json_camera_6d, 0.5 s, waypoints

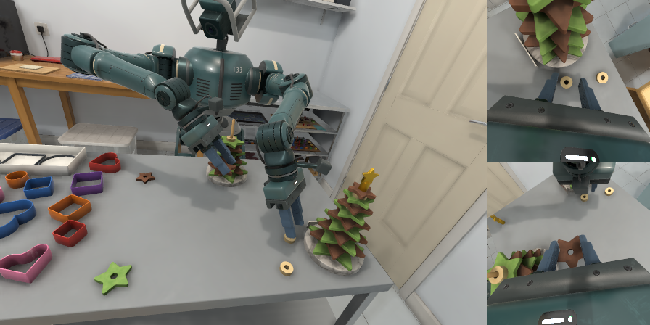R -41 5 563, 58 78 25, -24 45 -86, 41. L 116 144 508, 25 94 24, -55 34 -76, 40. Base. Camera 1205, 15 -85 -50
{"right": {"position": [-0.041, 0.005, 0.563], "rotation": [0.778, -0.437, -0.451, -0.242, 0.454, -0.858], "gripper": 0.041}, "left": {"position": [0.116, 0.144, 0.508], "rotation": [0.799, -0.062, -0.598, -0.546, 0.342, -0.765], "gripper": 0.040}, "base": [0.000, 0.000, 0.000]}

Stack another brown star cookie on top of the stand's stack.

{"right": {"position": [-0.018, -0.140, 0.591], "rotation": [0.799, -0.508, -0.322, -0.036, 0.494, -0.868], "gripper": 0.038}, "left": {"position": [0.116, 0.144, 0.508], "rotation": [0.799, -0.062, -0.598, -0.546, 0.342, -0.765], "gripper": 0.040}, "base": [0.000, 0.000, 0.000]}
